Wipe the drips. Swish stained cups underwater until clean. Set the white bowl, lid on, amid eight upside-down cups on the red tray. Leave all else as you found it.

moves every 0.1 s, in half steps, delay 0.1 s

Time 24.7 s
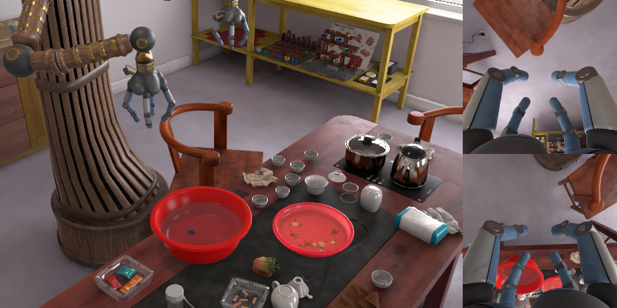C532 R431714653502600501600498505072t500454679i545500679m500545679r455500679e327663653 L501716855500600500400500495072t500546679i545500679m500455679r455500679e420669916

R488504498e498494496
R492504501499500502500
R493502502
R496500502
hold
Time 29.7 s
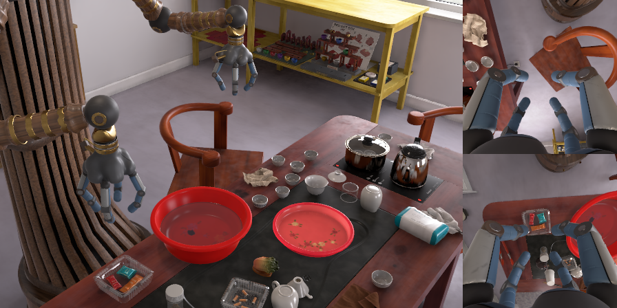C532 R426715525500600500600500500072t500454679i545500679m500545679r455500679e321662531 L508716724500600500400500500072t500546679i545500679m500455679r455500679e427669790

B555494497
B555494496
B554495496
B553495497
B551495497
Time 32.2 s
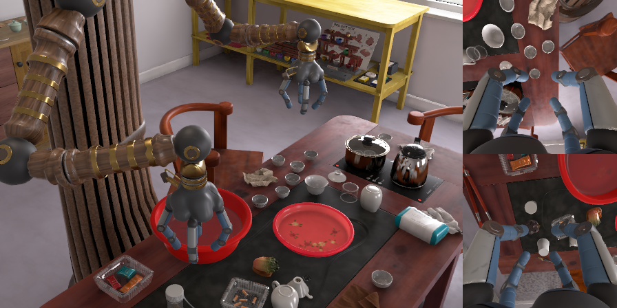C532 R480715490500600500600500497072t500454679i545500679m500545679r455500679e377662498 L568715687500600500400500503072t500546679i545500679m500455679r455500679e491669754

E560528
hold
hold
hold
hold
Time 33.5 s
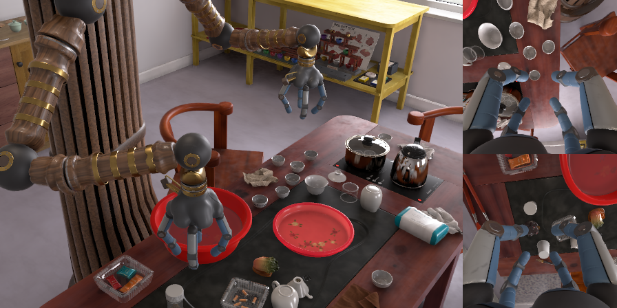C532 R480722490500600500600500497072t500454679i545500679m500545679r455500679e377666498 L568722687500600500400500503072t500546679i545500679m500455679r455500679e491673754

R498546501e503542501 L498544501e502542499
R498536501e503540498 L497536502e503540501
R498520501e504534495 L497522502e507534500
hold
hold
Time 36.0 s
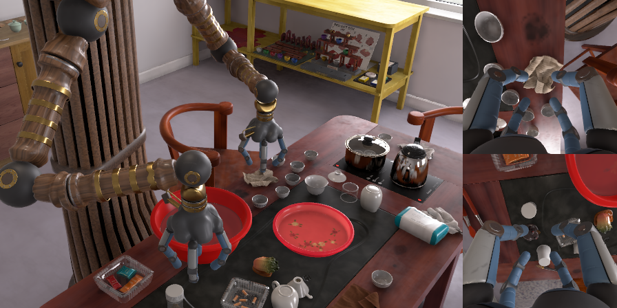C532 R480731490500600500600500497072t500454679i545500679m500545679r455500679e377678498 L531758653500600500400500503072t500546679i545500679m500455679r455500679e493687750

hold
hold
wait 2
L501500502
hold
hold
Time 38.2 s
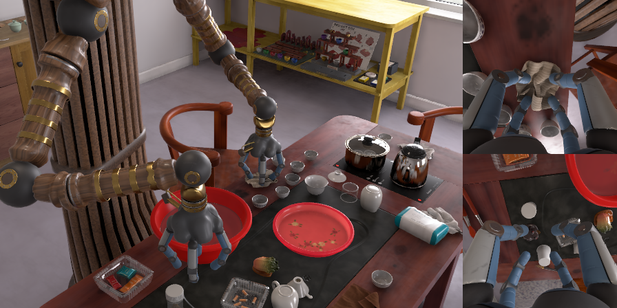C532 R480731490500600500600500497072t500454679i545500679m500545679r455500679e377678498 L531774654500600500400500503058t500539679i539500679m500462679r461500679e491688749

L497522502t500496500i495500500m500505500r505500500
L497528502t500496500i495500500m500499500r505500500
L497534502t500496501i496500501r504500501
L498538504t500502501i496500501r503500501
Lt500502501i501501501r498501501
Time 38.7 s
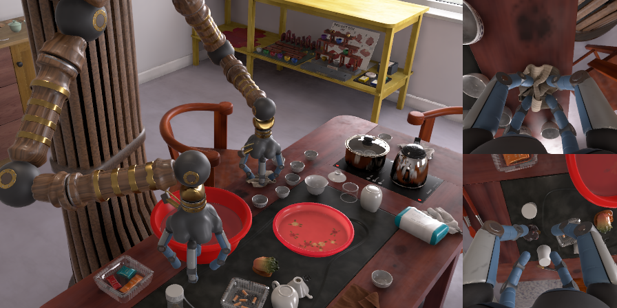C532 R480731490500600500600500497072t500454679i545500679m500545679r455500679e378678498 L531775653501600500400501503047t500532678i530499678m499465677r470499677e491689749

Lt500497499i494501498m501506499r505501498
Lt500491497i487500494m502514496r513500495
L499536505t500488495i483500491m501519493r518500492
Li488500494m501513496r512500495
Lt500498501r506500498
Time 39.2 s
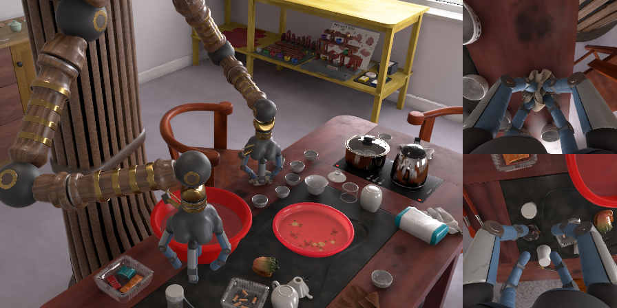C532 R480731490500600500600500497072t500454679i545500679m500545679r455500679e378678498 L531777653500600500400500503020t500519671i516500671m500480670r484500671e491689748

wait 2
Lt500500502i494500498m500504500r505500499
Lm500505500
Lr505500498
Lt500499502i494500498r506500498
Lt500499501i493500497m500505499
L499516505m500506499
L499504505t500499501r507500497
L499484505t500498500i492500496
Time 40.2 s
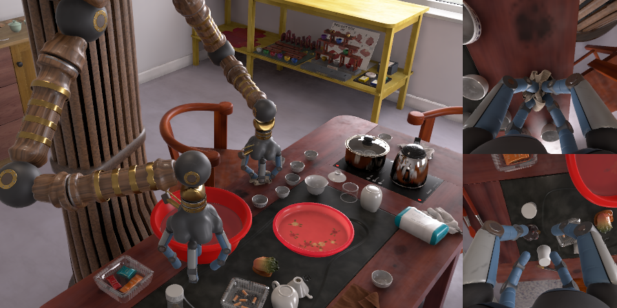C532 R480731490500600500600500497072t500454679i545500679m500545679r455500679e378678498 L531776654500600500400500503017t500518672i515501672m500481671r485500672e491689748

L497462502m500507497r508500496
L486454487t500496499i492499496m500508497
L471462470i492499496
L458482451t500495499i491499496r509500496
L448502438t500495498m500509496r510499495
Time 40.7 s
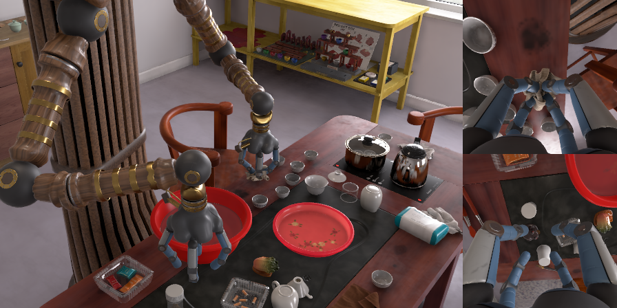C532 R480731490500600500600500497072t500454679i545500679m500545679r455500679e377678498 L527768649500600500400500503017t500518674i514501673m500482673r485501673e492689748

L448516442t500494498i490499495
L459526457t500494497i489499494m500510495r511500494
L476526475
L491522492t500494497m500511495
L497512499
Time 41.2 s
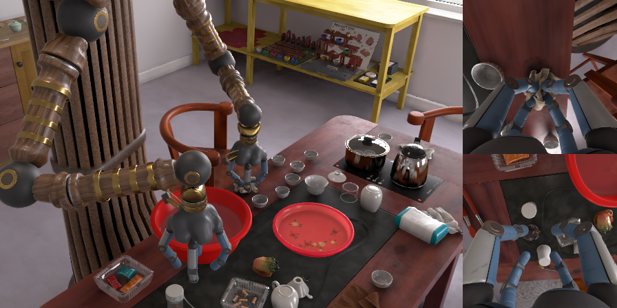C532 R480731490500600500600500497072t500454679i545500679m500545679r455500679e377678498 L517773637500600500400500503016t500518674i514501673m500482673r485500674e491695738

L499504503i489499494r512500494
Lt500493497
Li488499494
Lm500511494
L497502502t500492496m500512494r513500493
L495508503i487499493
L483508498
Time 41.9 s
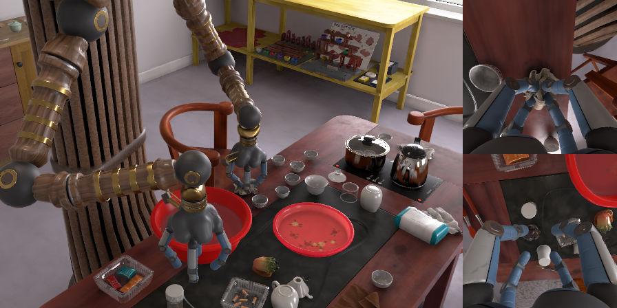C532 R480731490500600500600500497072t500454679i545500679m500545679r455500679e377678498 L516774637500600500400500503016t500518675i514501674m500482674r486500675e491696738

L468506493m500513493
L460504479i487499492r514500492
L462502466
L474502459
L489502458e491524457
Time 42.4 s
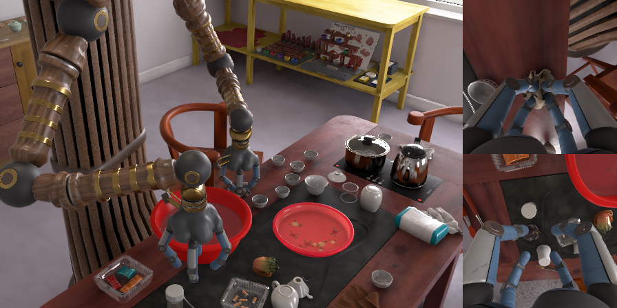C532 R480731490500600500600500497072t500454679i545500679m500545679r455500679e377678498 L509775633500600500400500503016t500518675i514501675m500482674r486500675e490698735

L512502477e494516469
L532502500t500491495e500504488
L541502523
L535502537
L519502545
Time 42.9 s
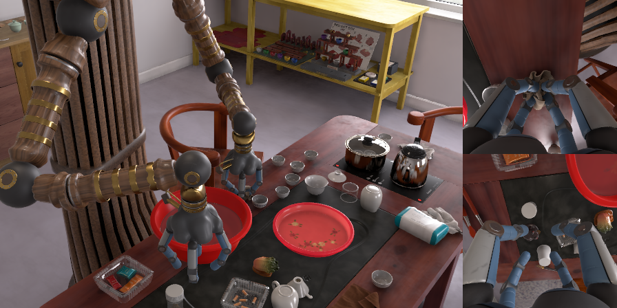C532 R480731490500600500600500497072t500454679i545500679m500545679r455500679e377678498 L513775629500600500400500503016t500517675i514501675m500482674r486500675e489700730

L502502543
L481502523
L464502498
L460502475
L466502462
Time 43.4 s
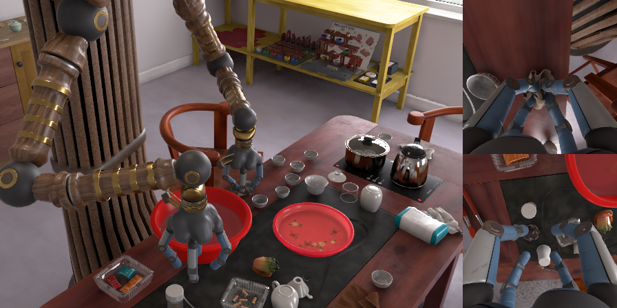C532 R480731490500600500600500497072t500454679i545500679m500545679r455500679e377678498 L512775635500600500400500503016t500517675i514501675m500482674r486500675e489697737

L484502461
L507502468
L527502491e498510480
L540502516e500498504
L537502536e505488525
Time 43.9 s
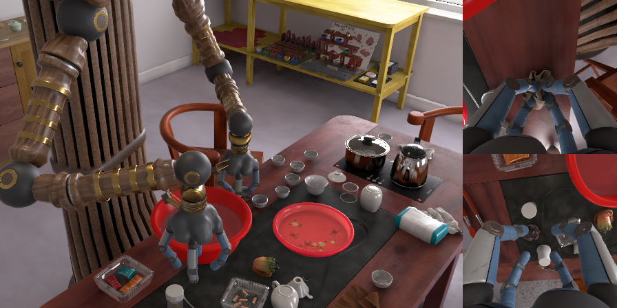C532 R480731490500600500600500497072t500454679i545500679m500545679r455500679e377678498 L510775627500600500400500503016t500517675i514501675m500482674r486500675e489701729

L528502549e507482535
L506502543e501482534
L484502528e496488525
L467502503
L458502480
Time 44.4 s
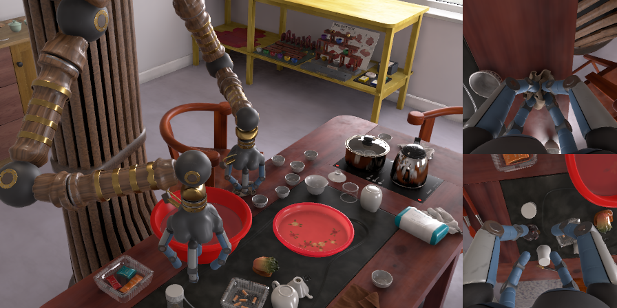C532 R480731490500600500600500497072t500454679i545500679m500545679r455500679e377678498 L514775636500600500400500503016t500517675i514501675m500482674r486500675e489697737

L463500464
L475498457
L489484465
L498468480
L510464506
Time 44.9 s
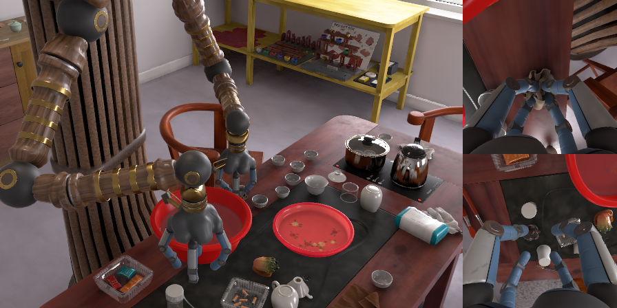C532 R480731490500600500600500497072t500454679i545500679m500545679r455500679e377678498 L507774627500600500400500503016t500517675i514501675m500482674r486500675e488701730

L525470527
L541482550e504482535
L551492565e502474547
L557498571e504470551
L559498570
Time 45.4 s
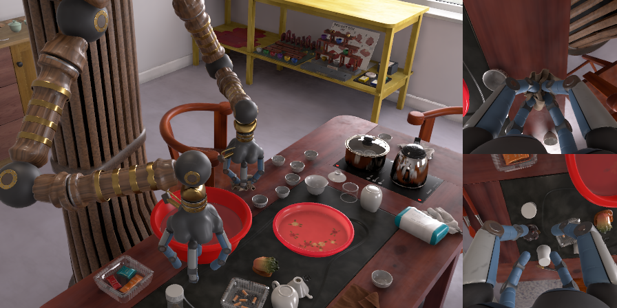C532 R480731490500600500600500497072t500454679i545500679m500545679r455500679e377678498 L515767636500600500400500503016t500517675i514501675m500482674r486500675e489697737

L556500569
L554502566
L540514549
L521524529
L508528514
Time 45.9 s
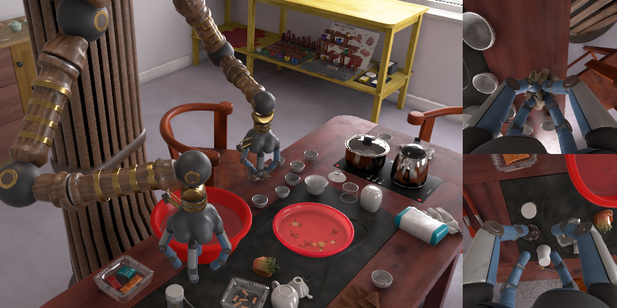C532 R480731490500600500600500497072t500454679i545500679m500545679r455500679e377678498 L530769652500600500400500503016t500517675i514501675m500482674r486500675e490689749

L500522504
L498512501
L498504501
hold
hold
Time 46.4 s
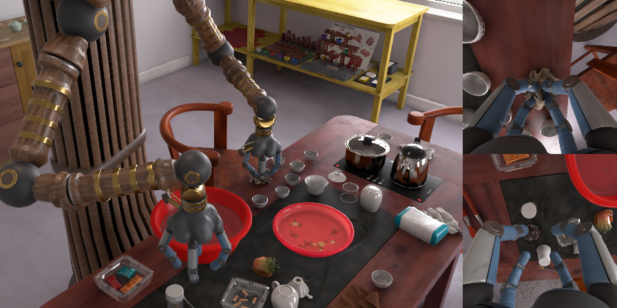C532 R480731490500600500600500497072t500454679i545500679m500545679r455500679e377678498 L531774654500600500400500503016t500517675i514501675m500482674r486500675e490689749

L498498501500502500500
L498498501500504500500t500498498i494499496m500506497r506500496
Lt500513502i513499502m500489502r487500502
L500500500t500525503i529499504m500475504r472500504
Lt500524503i531499504m500473504r469499504
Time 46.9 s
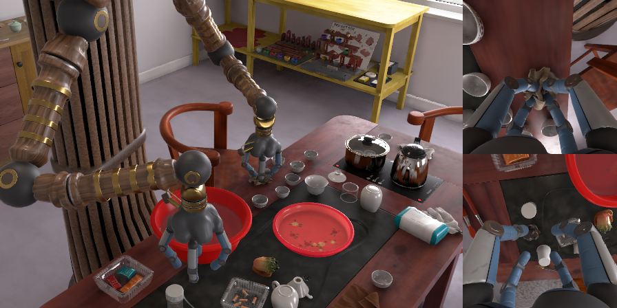C532 R480731490500600500600500497072t500454679i545500679m500545679r455500679e377678498 L531774654500600500400500504027t500524676i519500675m500478675r480500675e490689749

L498498501t500516502
R498492501e500488488 L499492503500498500500i510500501r490500501
R498484504e499476478 L499486503m500497500
R498474504e498464469 L498474501
R498468504e500454463 L499462498
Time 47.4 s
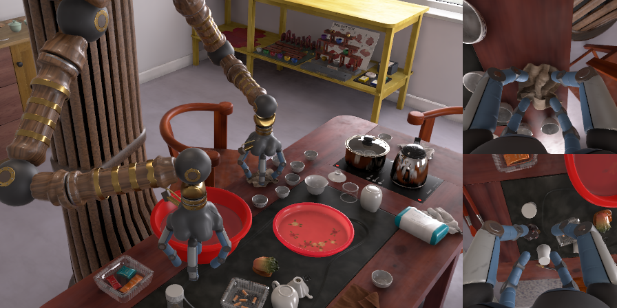C532 R480729491500600500600500497072t500454679i545500679m500545679r455500679e377675496 L531772654500600500400500504072t500546679i546500679m500454679r454500679e490689749

R495468503e499456466 L506452490497498502500
R496472505e500464472 L512448477491498505500
R498480504e501470478 L521448460485500506500
R499488503e502476483 L531450445480500509500
Re503486489 L538454434475498512500
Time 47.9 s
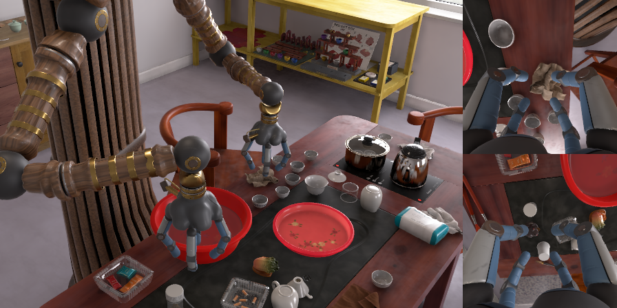C532 R480722491500600499600500497072t500454679i545500679m500545679r455500679e376665488 L534758647496600492400496503072t500546679i546500679m500454679r454500679e492689747

L540454426472498512500
L542452425474498511500
L540452426475498510500
L539454427e529520430
L537456428496498500500e544512424
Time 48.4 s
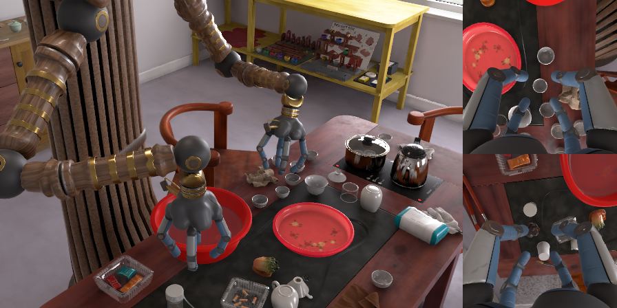C532 R480722491500600500600500497072t500454679i545500679m500545679r455500679e376663487 L546745626485594470401486503072t500546679i546500679m500454679r454500679e498695734

L531462434505496497500
L527466443512496493500e581474449
L527468447517498490500e604448461
L528466445517500490500e622424460
L529462442519500489500e625408449
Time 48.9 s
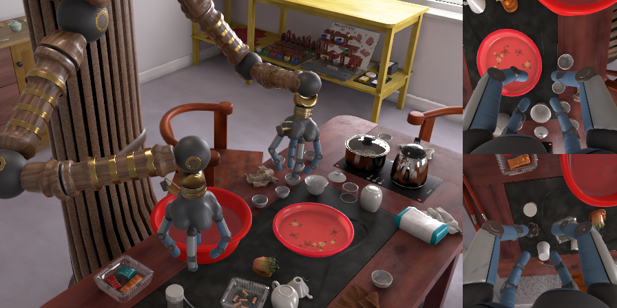C532 R480722491500600500600500497072t500454679i545500679m500545679r455500679e376663487 L554735608489597480401489500072t500546679i546500679m500454679r454500679e517690718

L528460440519498489500e607416429
L528462440519498489500
L525466447517500490500
L519474461512500493500
L511484480507500496500
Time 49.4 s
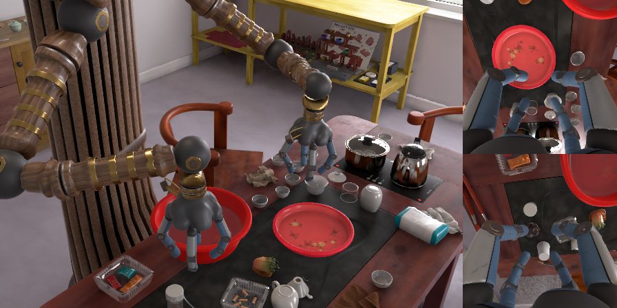C532 R480722491500600500600500497072t500454679i545500679m500545679r455500679e376663487 L562726593498600498400498498072t500546679i546500679m500454679r454500679e543671698

L503492494502500496500
hold
hold
hold
B501500500
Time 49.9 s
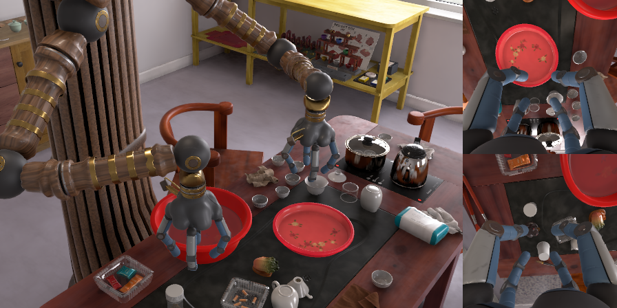C532 R480722491500600500600500497072t500454679i545500679m500545679r455500679e376663487 L563725591500600500400500498072t500546679i546500679m500454679r454500679e545668693

B506499497
B516497494
B526496490
B534494487
B540493485
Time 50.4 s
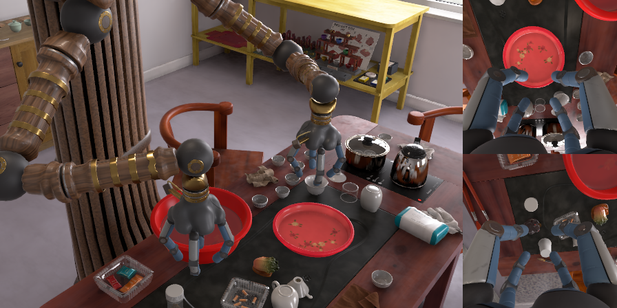C532 R483722485500600500600500495072t500454679i545500679m500545679r455500679e379663484 L568724583500600500400500500072t500546679i546500679m500454679r454500679e551668687

B543493485
B542493484
B539493485
B533494487
B526496490
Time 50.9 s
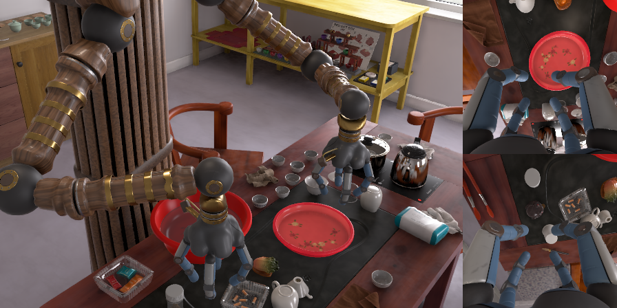C532 R493723468500600500599500489072t500454679i545500679m500545679r455500679e388663473 L584725561500600500400500506072t500546679i546500679m500454679r454500679e573668666

B517498493
B508499497
hold
hold
hold
